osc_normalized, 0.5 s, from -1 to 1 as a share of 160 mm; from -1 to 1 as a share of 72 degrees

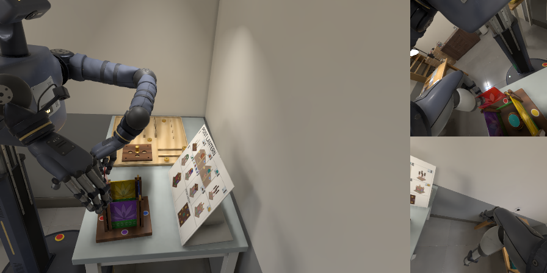R 400 -421 417, 0 0 -100, 97 -26 0, 96, tips 15 -12 123, 21 106 124, 4 106 125, -13 107 122, -28 104 102. L 335 -122 233, -1 -10 -99, 94 33 -4, 0, tips 16 -39 125, 17 -54 126, 7 -44 68, -10 -42 61, -21 -40 55. Base. Camera 614 -836 817, 5 87 -50, 99 1 11

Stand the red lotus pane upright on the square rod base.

[0.000, 0.000, 0.000, 0.000, 0.000, 0.000, -1.00, 0.000, 0.000, 0.000, 0.000, 0.000, 0.000, 0.000, 0.000, 0.000, 0.000, 0.000, 0.000, 0.000, 0.000, 0.000, -0.003, -0.002, -0.043, 0.033, 0.010, 0.000, 1.00, 0.000, 0.000, 0.000, 0.000, 0.000, 0.000, 0.000, 0.000, 0.000, 0.000, 0.000, 0.000, 0.000, 0.000, 0.000, 0.000, 0.000, 0.000]
